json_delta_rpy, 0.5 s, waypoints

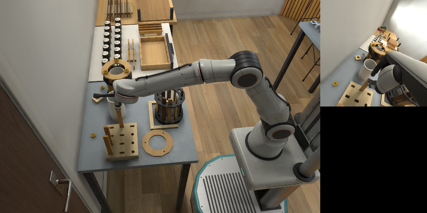R 729 -232 1043, 19 -5 -98, -3 -100 5, 4, tips 21 48 176, 22 85 178, 9 62 105, -14 57 94, -31 56 85. Base. Camera 618 544 1950, -8 -63 -77, -99 12 0

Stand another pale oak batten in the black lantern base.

{"arm": {"position": {"x": 0.3, "y": -0.6, "z": -25.0}, "rotation": {"roll": -0.1, "pitch": -0.4, "yaw": 0.5}, "thumb": {"thumb_x": 0.2, "thumb_y": 0.5, "thumb_z": 0.1}, "index": {"index_x": -0.3, "index_y": -0.2, "index_z": -0.1}, "middle": {"middle_x": 0.0, "middle_y": 0.6, "middle_z": -0.7}, "ring": {"ring_x": -0.1, "ring_y": 0.0, "ring_z": 0.1}, "little": {"little_x": 0.9, "little_y": 0.0, "little_z": -0.4}}, "base": {"forward": 0.0, "left": -0.1, "turn_left": 0.0}}
